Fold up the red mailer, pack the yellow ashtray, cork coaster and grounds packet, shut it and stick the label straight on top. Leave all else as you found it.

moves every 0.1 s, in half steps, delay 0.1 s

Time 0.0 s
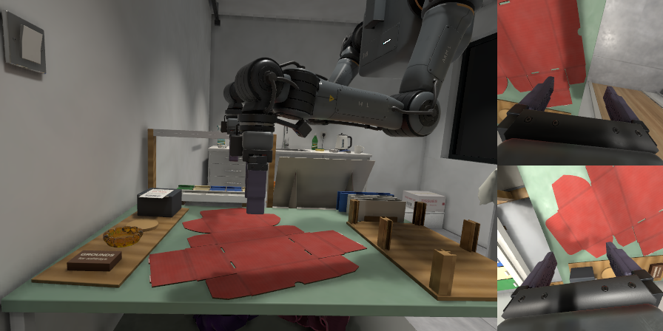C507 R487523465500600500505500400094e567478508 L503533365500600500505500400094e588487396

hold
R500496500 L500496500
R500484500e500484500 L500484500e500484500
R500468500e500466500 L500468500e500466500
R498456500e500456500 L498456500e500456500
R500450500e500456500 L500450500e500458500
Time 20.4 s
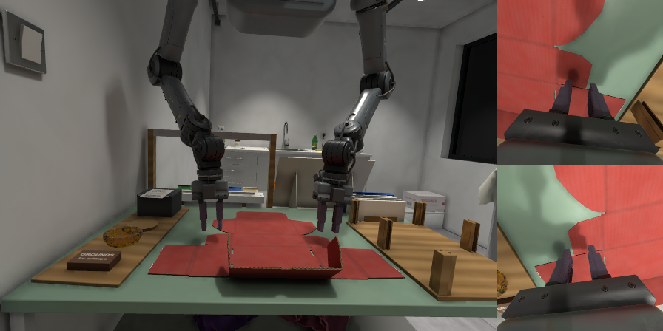C507 R476567420509600497599491506032e427453474 L559567424491600496599509505032e607455481

R495504510508500499500
hold
hold
R500500500
hold
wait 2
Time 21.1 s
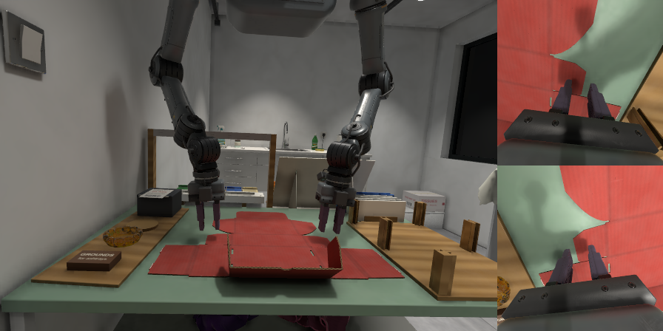C507 R475567421510600501599490505032e427453474 L559567426491600500599509505032e606455482

R498520504 L494520504
R496538506 L487538509500498500500
R498536504 L487536507
R502524500 L494524502
R506514500 L496512498
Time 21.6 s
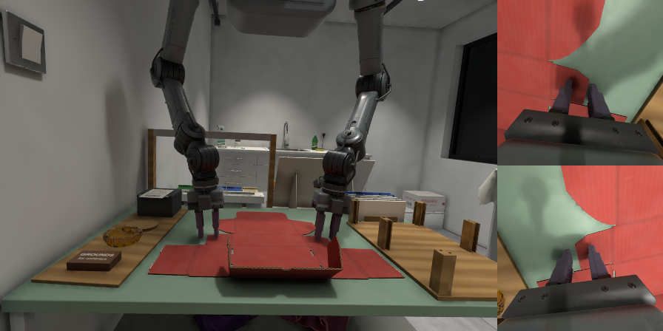C507 R475574422510600501599490505032e430455471 L557574427491600499599509506032e603457479

R508506501 L494506502
R512504501 L488502499
R518504501 L484502499
R518500501 L486498499
R512494501 L494492500
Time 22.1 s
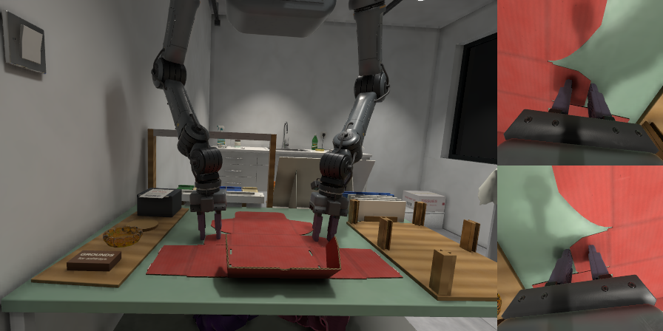C507 R476575422508600500600492505033e431456471 L555575427492600500599508506033e601458478

R510480501 L492478499
R512466501 L486466499
R518460499e487490511 L480460500
R526460500 L474460500
R532464500 L468464500
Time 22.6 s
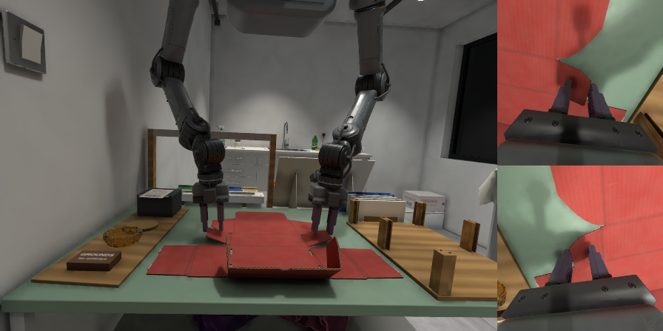C507 R479567422508600501600492505033e428454474 L553567427492600500600508506033e604456481

R532470502 L470470500
R508486501501498492500 L496486502499502510500
R478506498501498486500 L524506502499502514500e515490511
R464528499499500484500 L536528503499500514500
R470540498499502486500 L528540500499500514500
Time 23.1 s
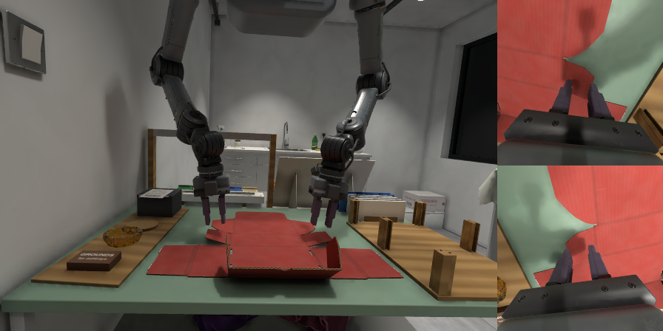C507 R477565422515599501599485506032e427452476 L555565427485599499599515505032e605455483

R486538499501500488500 L512538501499500512500
R504526498501500490500 L500526498499500510500
R510510501500500494500 L490510497
R514494503 L486494499500500502500
R520472502 L478474502
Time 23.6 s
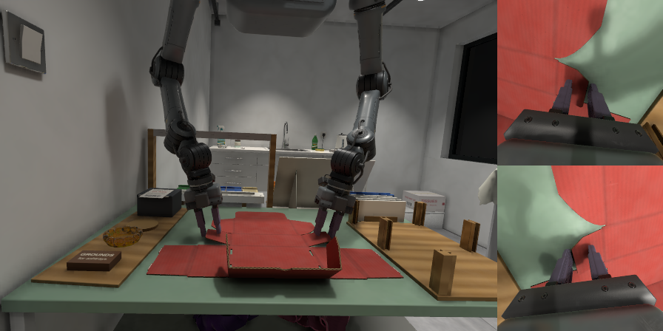C507 R477571422523597501597477505032e429454473 L555571427478597499597523505032e604456482

R530458502 L472458500
R544456503 L458454499
R552462502 L448460498
R558474502500500496500 L442474498500500504500
R560486503501500492500 L440488497499500508500
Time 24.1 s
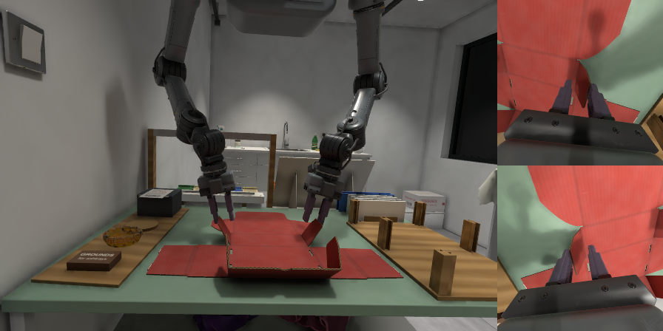C507 R489561423523597501597477506032e431453477 L543561426477597499597523505032e601455485

R554500502501500488500 L446500498499500512500
R552510502501500486500 L450508498501500514500
R546520504501500488500 L454518498501500512500
R540526503499500490500 L460526499499500510500
R530530502501500490500 L468532500499500510500
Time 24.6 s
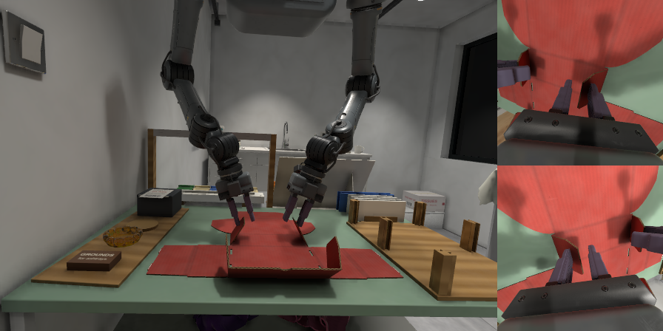C507 R502564424533594502594467506032e438456475 L530564426467594498594533505032e594458482

R522534502501500492500 L476534498499500510500
R514532499 L486530499
R510524501498500500500 L492524499498500500500
R502502500489504507500 L500502500491496491500
R492478499481506515500 L508480501483494483500
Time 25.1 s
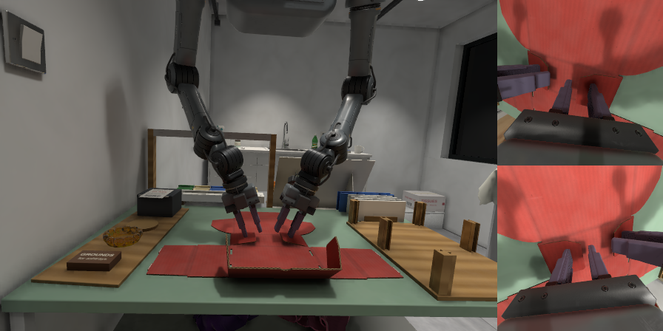C507 R505570423535594498594465506032e441458473 L527570425465594495594535505032e591460479

R484470503477508518500 L516470505479492480500
R476472500475508518500 L520470502475492480500
R472476500475506518500 L528476502476494478500
R466480499474506520500 L534482503476496478500e519492511
R454490502474504520500 L546492506476496478500e517494509
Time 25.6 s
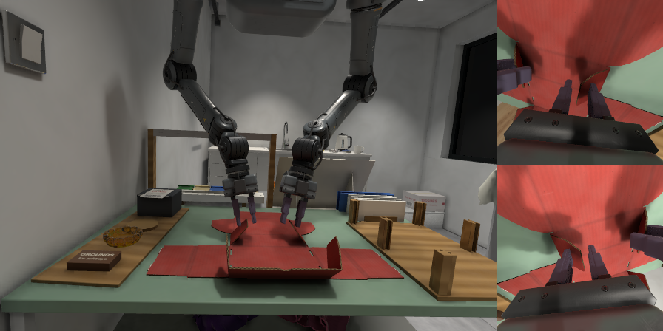C507 R499563424518595475598483506032e436453481 L533563426485595473598517505032e596456486

R450500504474502520468 L554500508476496478468e507494511
R457506509474502520500 L539506513476496478500e489498509
R475506508475502518500 L525506512477498480500
R490504505483500511500 L510504507487500487500
L504502502
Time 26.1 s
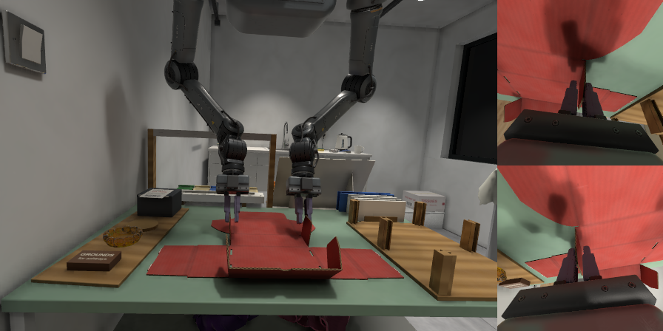C507 R490564426503589455600500506003e438452484 L542564429502589455600501505003e594456488

R498500498
hold
R500500500
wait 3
R500494494516500501500 L500494494514500499500
R501488486532502502500 L499488488530500500500
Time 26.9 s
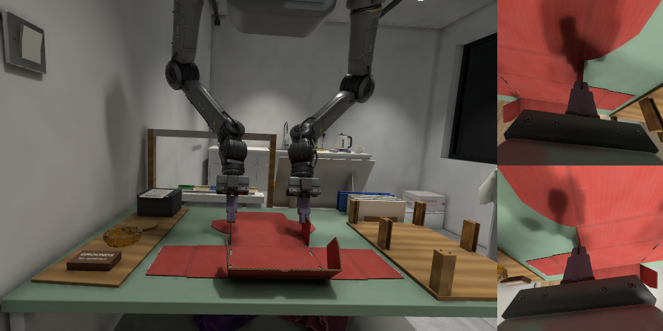C507 R490564425503590456600500506002e437452484 L542564428502590456600500506002e594456488

R502486480538502501500e490508479 L500486480536500503500
R502488478538500501500 L502486480536502503500
R500488478538500501500 L500488478538502503500
R502490478538502501500 L500488478538500503500
R502492478538500503500 L502490478538500503500
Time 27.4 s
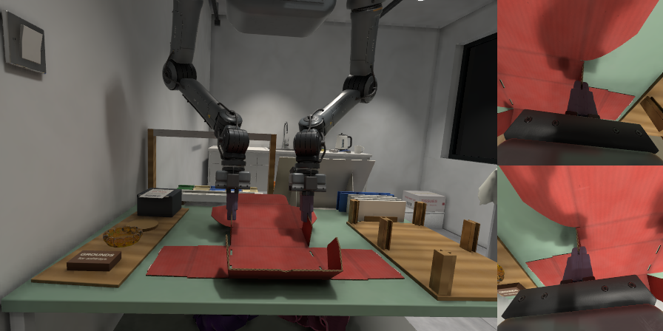C507 R490560421501599488600500506002e439455479 L542560423501599489600500505002e593458484

R502494478538500503500 L502492478538500503500
R500496478538502501500 L502494478538500501500
R500498478538502501500 L502496480538500501500
R500502478538502503500 L502498480536500503500
R500504478538500503500 L502500480536500503500
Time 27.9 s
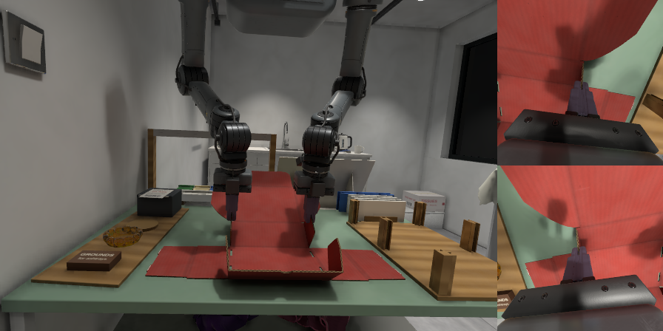C507 R490557414499597523600500506002e455460470 L543557417499597524600500505002e577462475

R500506480536500503500 L502504480536500501500
R502508480534502503500 L502506480532500500500
R502512478520502502500 L500508476518500501500
R502516474 L500512474
R502520468 L501518466
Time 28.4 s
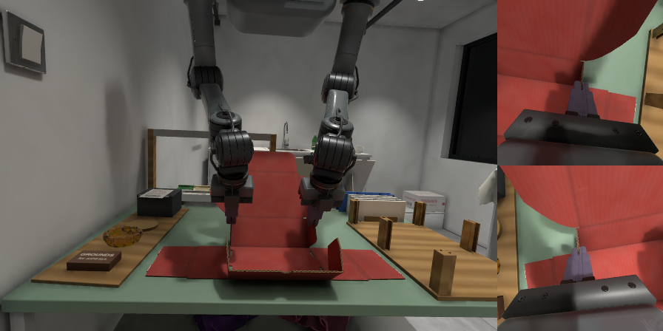C507 R491557409497586551600500506002e466463453 L543557412497586551600500505002e567463457

R501526460 L501522460
R501530462 L501526460
R502532468 L503528466
R502532472 L502530472
R502532478 L502528478
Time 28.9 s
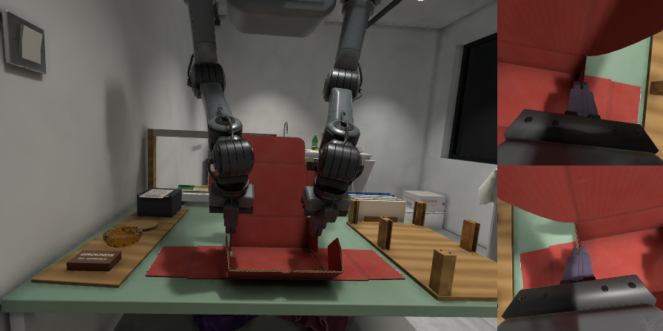C507 R491561400497586551600500506003e468464442 L543561403497586551600500505003e566463446

R501524488 L501520488
L500512496
L500508500494500500500
hold
hold
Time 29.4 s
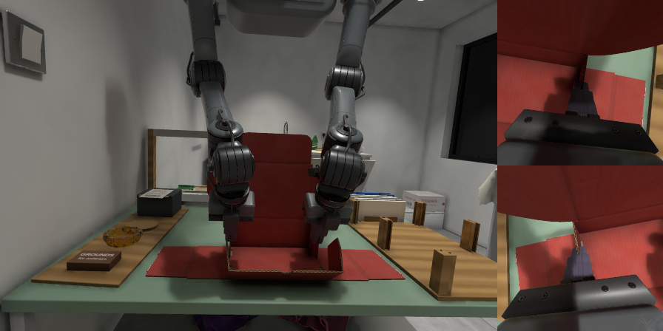C507 R491563398497586550600500506002e468464440 L543563401497586551600500505002e566463443

L500500500500500500500
hold
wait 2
L500500500500500500522
hold
hold
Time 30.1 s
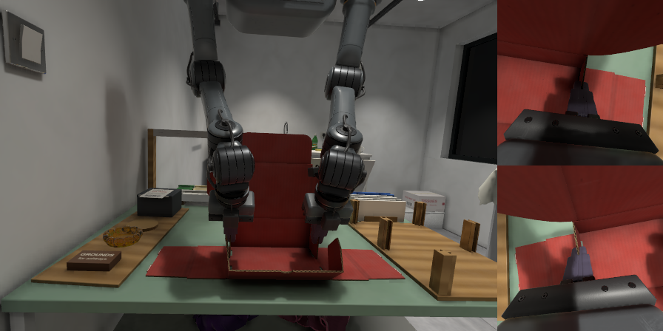C507 R491563398497586550600500506002e468464440 L543563401498586551600500504002e566463443

hold
hold
hold
L502500500498500500540
L503476482494500502540
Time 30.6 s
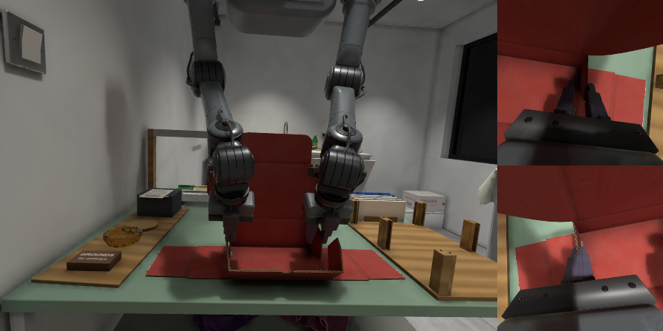C507 R491563398497586550600500506002e468464440 L543563401498586550600500504038e566463444

L505448464492504501534
L505446456487526507500
L505464460481550515500
L503474462479560518500
L503478462476562520500
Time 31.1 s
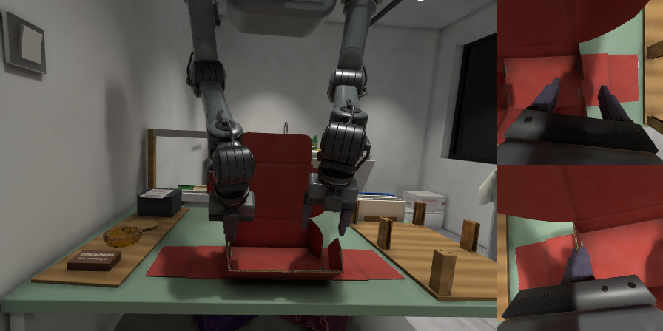C507 R491563398497586550600500506002e468464440 L544552390502593537596508473072e571464448

L503480462476564520500
L503482464476564520500
L501486460478564520500
L501494458481564519500
L503508456485564513500
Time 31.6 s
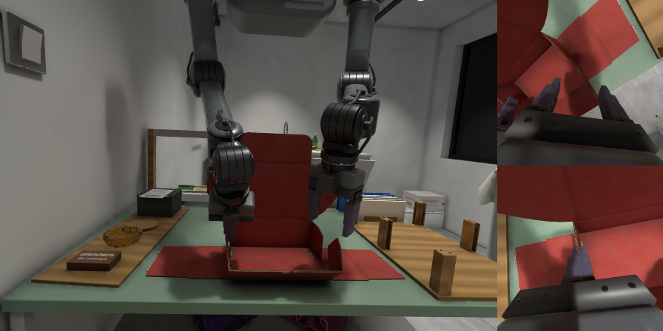C507 R491563398497586550600500506002e468464440 L545548379500599515560512421072e578464448

L503518458489566509500
L505526460491568507500
L505528464493566508500
L503528490496542504500
L500526522498516502500
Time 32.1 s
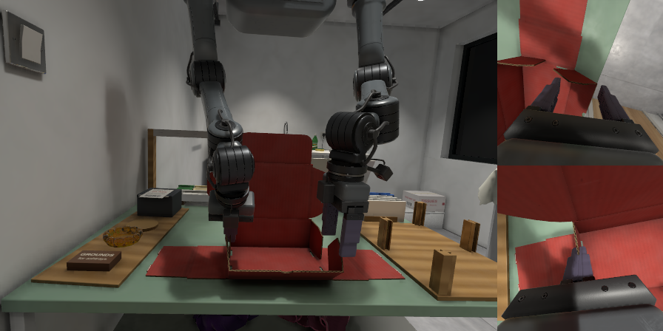C507 R491563397497586550600500506002e468464440 L545554370500600507507507400072e585462435

L499512544
L498490546
L498484546
L498488550
L498496552
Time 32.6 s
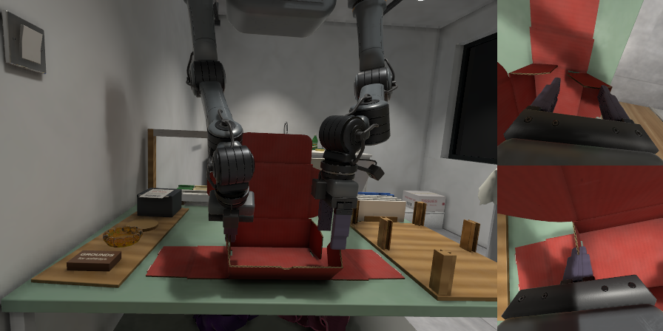C507 R491563397497586550600500506002e468464440 L545553382499600507505507400072e589464446

L498504552
L498512554
L500518552
L499522536496500500500
L497524516488500499500
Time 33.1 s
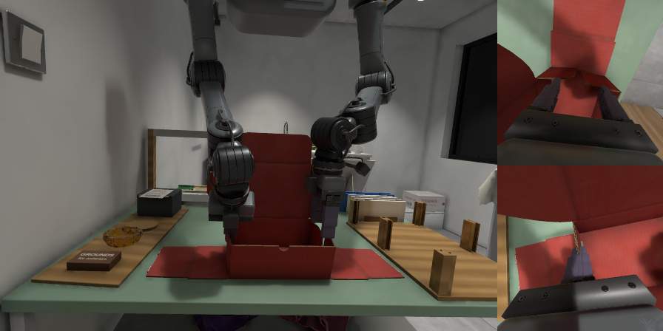C507 R491563397497586550600500506002e468464440 L544555394500600504505504400071e595463454

L494522504
L488520499498500500500
L482522497
L484524497
L492522497
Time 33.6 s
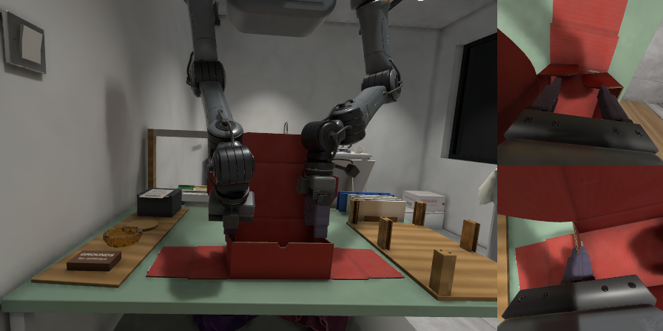C507 R491563397497587550600500506002e468463440 L540556395501600497506497400070e598462452

hold
hold
hold
L508520499506500500500
R500500500500500500500
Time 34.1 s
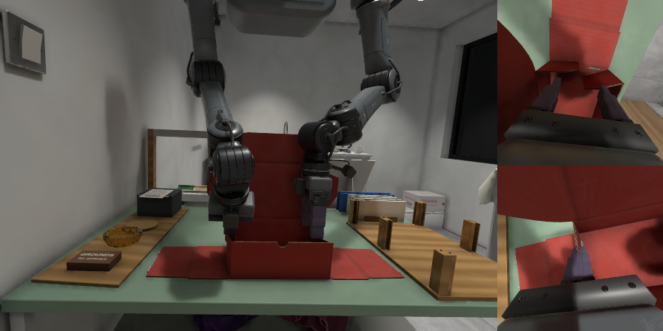C507 R491563397497586550600500506002e468464440 L539556395500600497506497400071e597463452

hold
hold
L508518497
R500500500500500500530
hold
hold
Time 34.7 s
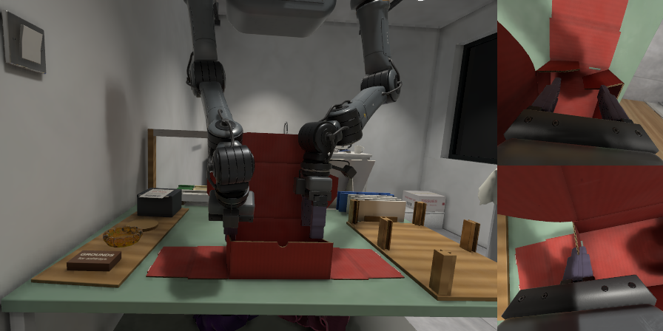C507 R491563398497587549600500506002e468464440 L539556395500600497506497400071e597463452

R500500500502500500500
R502500498
hold
R500500498
R499480488496500500500
